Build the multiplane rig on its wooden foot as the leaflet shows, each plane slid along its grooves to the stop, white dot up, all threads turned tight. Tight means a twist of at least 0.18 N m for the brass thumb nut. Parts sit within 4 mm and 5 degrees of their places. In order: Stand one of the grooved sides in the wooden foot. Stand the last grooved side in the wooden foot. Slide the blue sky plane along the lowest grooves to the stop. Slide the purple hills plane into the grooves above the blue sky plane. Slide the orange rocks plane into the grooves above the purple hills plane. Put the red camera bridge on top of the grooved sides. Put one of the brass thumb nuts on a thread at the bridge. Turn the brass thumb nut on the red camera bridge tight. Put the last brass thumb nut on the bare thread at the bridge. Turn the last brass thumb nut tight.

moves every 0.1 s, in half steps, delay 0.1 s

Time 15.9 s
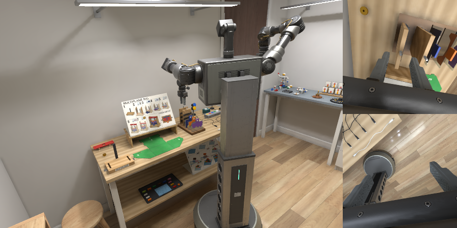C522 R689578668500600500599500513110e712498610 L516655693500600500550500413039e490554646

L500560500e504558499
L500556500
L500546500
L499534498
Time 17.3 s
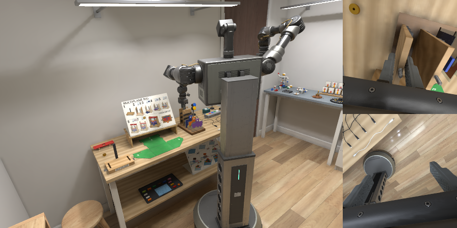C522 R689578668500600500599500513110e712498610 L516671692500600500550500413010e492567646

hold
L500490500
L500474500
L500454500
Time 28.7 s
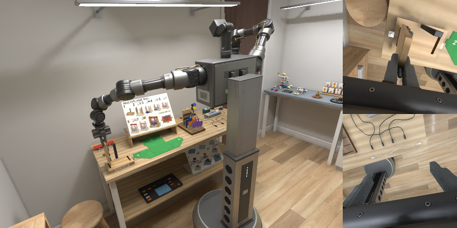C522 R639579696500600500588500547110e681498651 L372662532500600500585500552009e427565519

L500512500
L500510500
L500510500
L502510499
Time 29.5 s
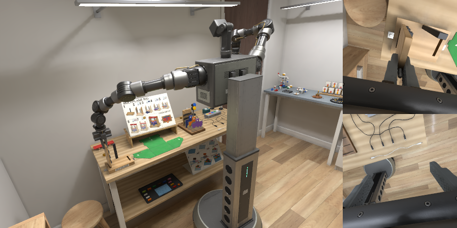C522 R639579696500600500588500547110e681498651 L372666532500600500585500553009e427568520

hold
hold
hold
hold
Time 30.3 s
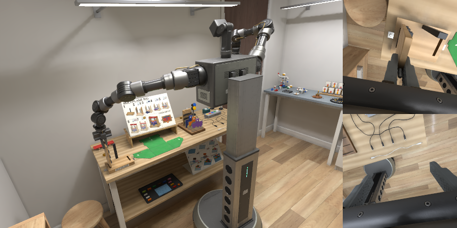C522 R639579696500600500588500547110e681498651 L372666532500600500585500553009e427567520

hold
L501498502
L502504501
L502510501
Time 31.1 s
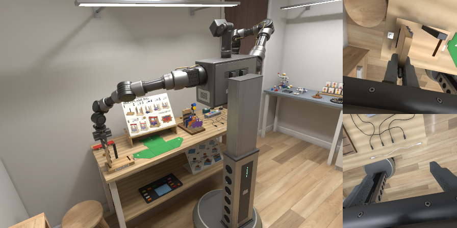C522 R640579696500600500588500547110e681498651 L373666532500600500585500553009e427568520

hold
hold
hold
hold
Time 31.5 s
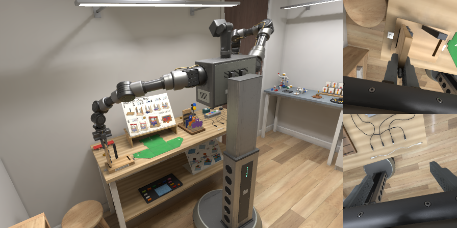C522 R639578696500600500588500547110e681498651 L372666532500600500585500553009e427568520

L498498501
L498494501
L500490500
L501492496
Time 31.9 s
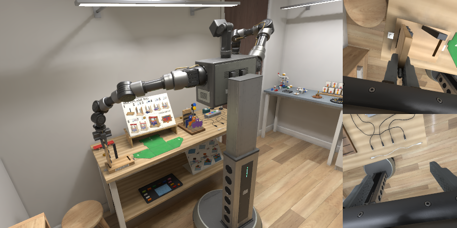C522 R639579696500600500588500547110e681498651 L372666532500600500585500552009e427567520

L503496495
L501504498
L502510499
L500512500
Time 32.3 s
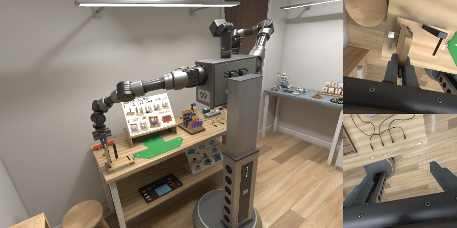C522 R639579696500600500588500547110e681498651 L372666532500600500585500553009e427568520

L500512500498502501500
L500500500500500500500
hold
L498500499499500498500
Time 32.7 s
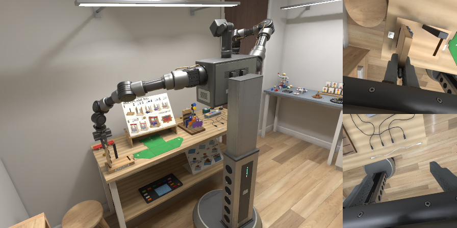C522 R640579696500600500588500547110e681498651 L373666532500600500585500553009e427568520

hold
hold
hold
L500498500
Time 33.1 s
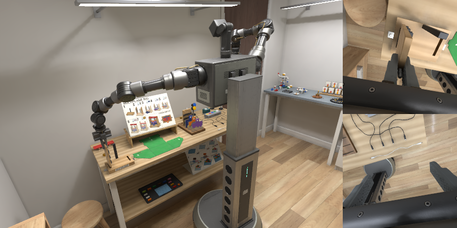C522 R639579696500600500588500547110e681498651 L372666532500600500585500552009e427568520

L498494501
L498492501
L501492502
L503496503
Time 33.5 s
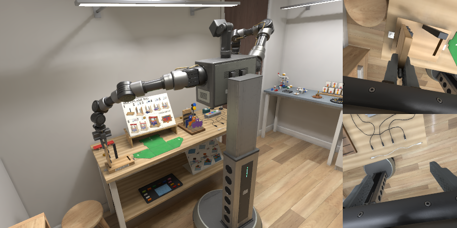C522 R639578696500600500588500547110e681498651 L372666532500600499585500552009e427567520

L503502503
L502510501
L500512500
L500512500
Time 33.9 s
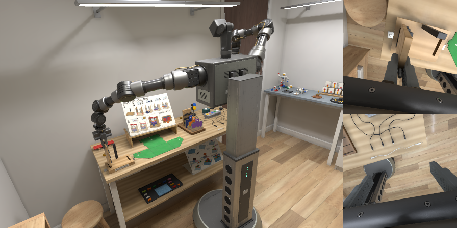C522 R639579696500600500588500547110e681498651 L373666532500600499585500552010e427568520

L500500500
hold
hold
L498500501
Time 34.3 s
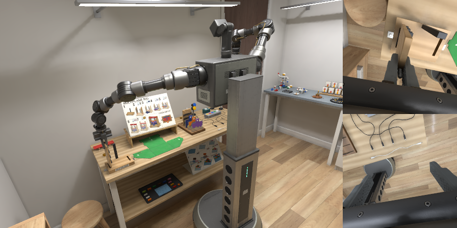C522 R639579696500600500588500547110e681498651 L373667532500600499585500552009e427568520

hold
hold
L500498500
L500494500
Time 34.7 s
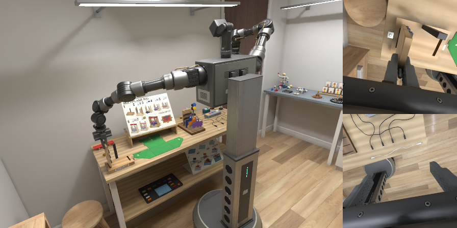C522 R639579696500600500588500547110e681498651 L373667532500600499585500552009e427568521

L499492498
L499492496501500502500
L499496496
L499502498
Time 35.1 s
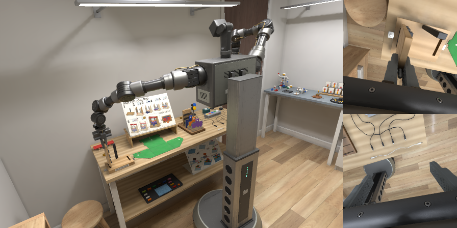C522 R639578696500600500588500547110e681498651 L372666532500600499585501552009e427567519

L499510498
L500512500
L500512500
L500512500
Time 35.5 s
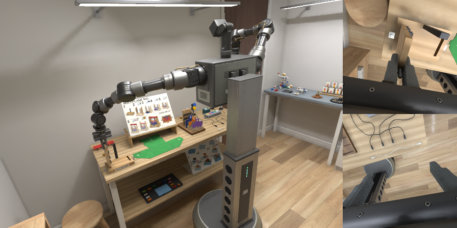C522 R639579696500600500588500547110e681498651 L372667531500600499585501552009e427569520

L500512500
L500512500
L500510500
L500510500
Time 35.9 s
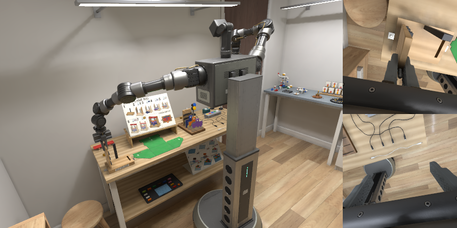C522 R639579696500600500588500547110e681498651 L372670532500600500585501552009e427570521

L500510500
L500508500
L500498500
hold
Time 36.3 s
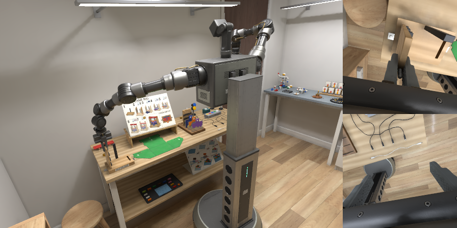C522 R640579696500600500588500547110e681498651 L372671532499600499585501552009e427571522

hold
hold
hold
hold
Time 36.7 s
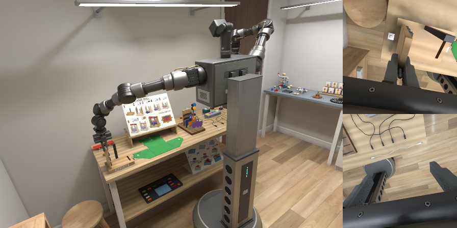C522 R639578696500600500588500547110e681498651 L372671531500600500585500552009e427571522

L500500500500500500530
L500500500
hold
hold
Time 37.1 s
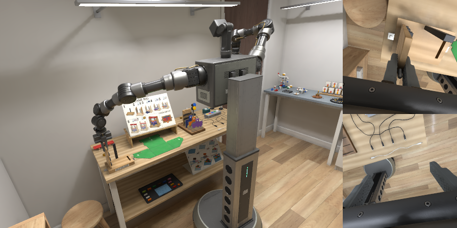C522 R639579696500600500588500547110e681498651 L372671531500600500585500552018e427571522

hold
hold
L500496500
L500480500
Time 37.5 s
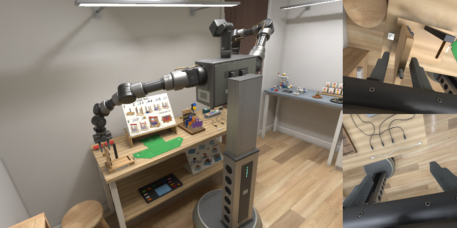C522 R639579696500600500588500547110e681498651 L372671531500600500585500552039e427571522

L502462499
L502450499
L502444499
L506442505
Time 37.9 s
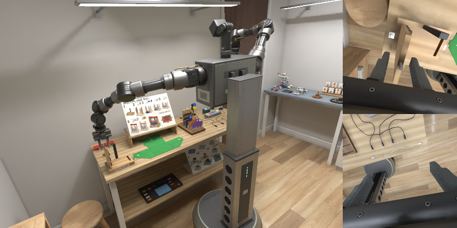C522 R639579696500600500588500547110e681498651 L372664532500600500585501552039e427565518

L515444514
L538458539
L566470562
L588484581
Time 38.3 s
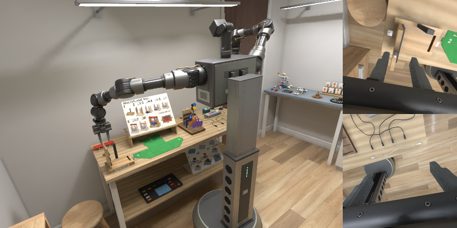C522 R639579696500600500588500547110e681498651 L377654536499600500585501552039e428560511

L598492588
L603498591499498498500
L605502590499496498500
L607506590499490498500
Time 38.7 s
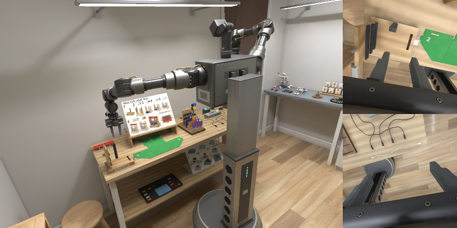C522 R639579696500600500588500547110e681498651 L396652553499600499585501553039e429559509

L609508587499484498500e491496540
L610508585501474498500e488496551
L610506585501464498500e489498562
L609506583499458498500
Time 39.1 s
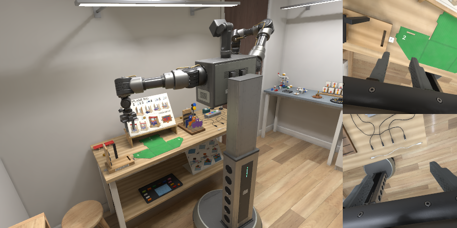C522 R639578696500600500588500547110e681498651 L416654570499600499578501563039e427559518

L611506582500456500500
L611506582500456500500
L611504580499456498500
L611504580499454498500e508506612
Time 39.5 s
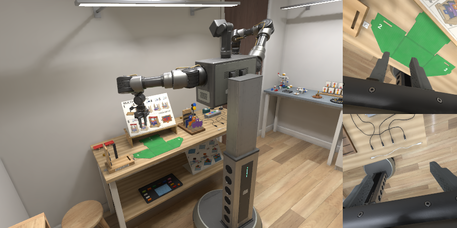C522 R639579696500600500588500547110e681498650 L438655586499600499556501583039e426561536

L611502580500454500500
L611502580500456500500
L611500582499456498500e533494628
L609498583499454498500e545492633
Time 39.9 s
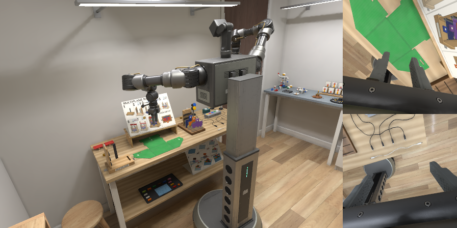C522 R639579696500600500588500547110e681498651 L457655600499600499533501594039e429562554

L608496583500456500500e554492630
L608496585500456500500e563496623
L605494588500456500500e574484626
L600492592500454500500
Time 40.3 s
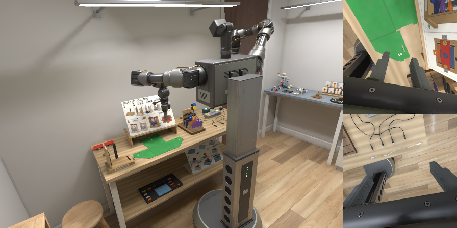C522 R639578696500600500588500547110e681497651 L481655619500600499500501600039e442560585

L598490594500454500500
L597488597500456500500e591500597
L592488600500458500500e600482592
L585488605500460500500e605480582
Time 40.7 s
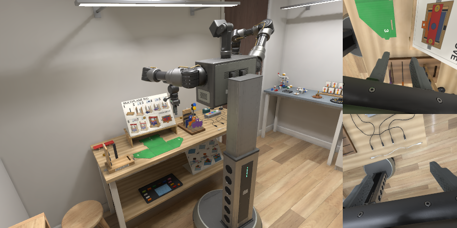C522 R639578696500600500588500547110e681497651 L500653638500600499470501595039e460558605

L579486613502464501500
L573486616502474501500
L567488616502486499500
L558492612502494499500
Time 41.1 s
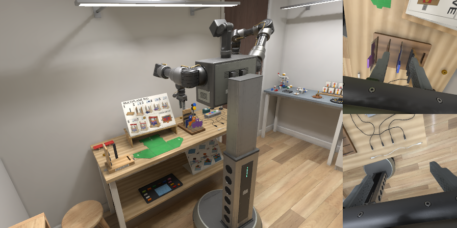C522 R640579696500600500588500547110e681498651 L515650660500600499450501587039e483558619

L544496602
L529502579
L517508551
L505508526
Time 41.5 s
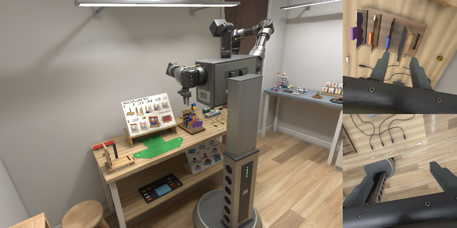C522 R640579696500600500588500547110e681498651 L524650678500600499448501586039e504560625

hold
hold
hold
hold
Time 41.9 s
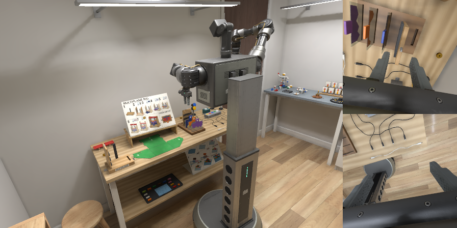C522 R639579696500600500588500547110e681498651 L524651679500600499449501586039e505561625

hold
hold
L501500498
hold
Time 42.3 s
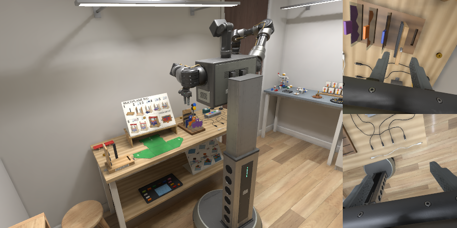C522 R640579696500600500588500547110e681498651 L524651680500600499449501586039e505561625

L499500496
hold
hold
L500502500
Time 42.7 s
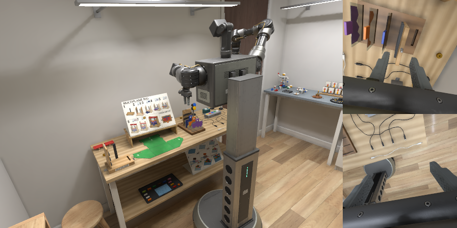C522 R639579696500600500588500547110e681498651 L524651679500600499449501586039e505561625

L499516502
L495534504500502500500
L495552504
L496560501502502501500
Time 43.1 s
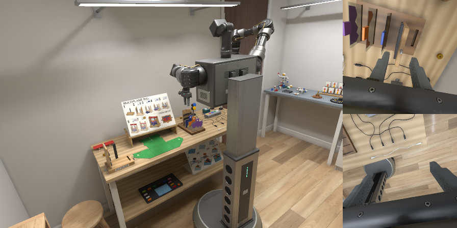C522 R639579696500600500588500547110e681498651 L524654680500600499449501586039e506563625

L498560501
L500556500
L500550500500500500500
L500542500
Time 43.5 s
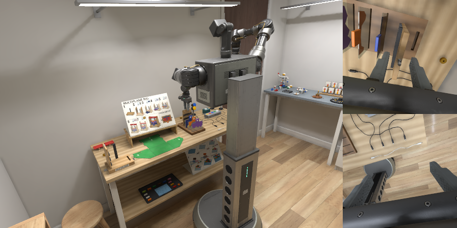C522 R639579696500600500588500547110e681498651 L524667680500600500450500587039e511573625

L500524500
hold
L498500501
hold
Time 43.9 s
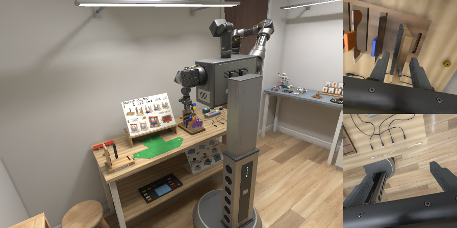C522 R639579696500600500588500547110e681498651 L524671680500600500450500587039e513576624

hold
hold
L500500500500500500460
hold
hold
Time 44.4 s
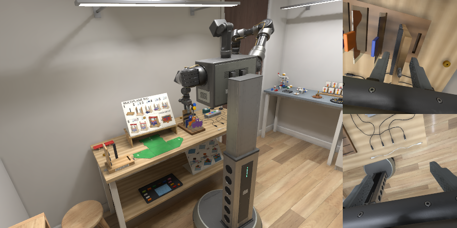C522 R639579696500600500588500547110e681498651 L523671680500600500450500586036e513576624

hold
hold
hold
L499496498
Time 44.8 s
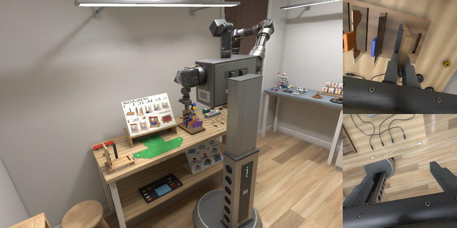C522 R639579696500600500588500547110e681498651 L523671680500600500450500587009e513576624

L500480500
L500462500
L499444498
L499432496e466442504
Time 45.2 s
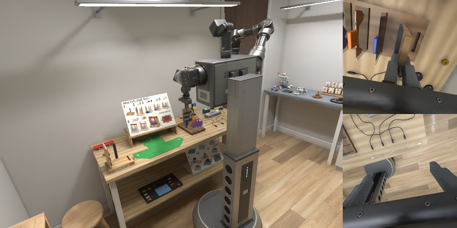C522 R639579696500600500588500547110e681498651 L524665680499600500450500587009e509571625

L497410490e454428501
L493392483e447414497
L487376468499502498500e433398484
L478372454498504499500e424392476
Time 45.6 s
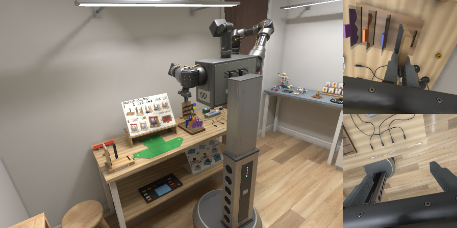C522 R639579696500600500588500547110e681498651 L522646677499600500450499587009e499555624

L466378435498510499500e419382463
L456392419498518501500e413390450
L441412405500530500500e402404437
L433430397499538498500
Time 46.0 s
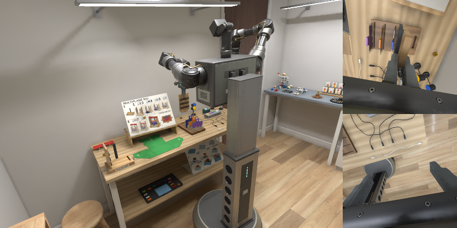C522 R640579696500600500588500547110e681498651 L514624663499600501461499592009e481534615

L423452391498542499500
L413468388498544499500
L409488389498544501500
L406500392498544501500e406484406
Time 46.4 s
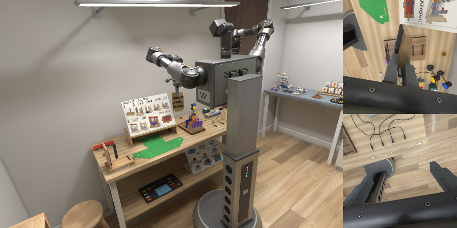C522 R639579696500600500588500547110e681498650 L499617642500600501488499599009e461526598

L404510392498544501500e411494401
L403516397499542498500e415504395
L403524401500542500500e421516394
L401530402500542500500e429522392
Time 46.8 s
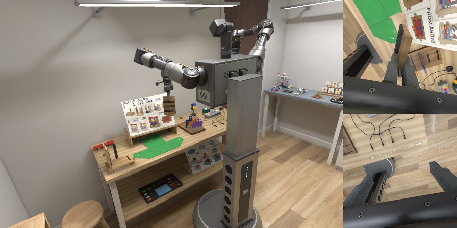C522 R639579696500600500588500547110e681498651 L480620622500600501518499598009e444527578

L401534404500544500500
L402536408500544500500
L402540408500544500500
L402544408500544500500
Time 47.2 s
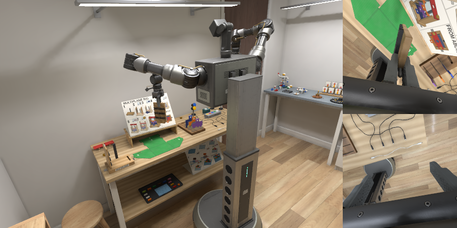C522 R639579696500600500588500547110e681498651 L460627603500600501546499589009e432534555

L401546410500542500500
L401548410501542502500
L404550413501544502500
L404552413501544502500
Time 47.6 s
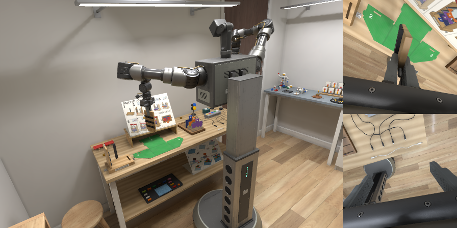C522 R639579696500600500588500547110e681498651 L441637586500600501569499572009e427544532

L404554413500540500500
L404556413500534500500e505554409
L406558413501524502500e510552418
Re498502501 L408558414501514502500e512544432
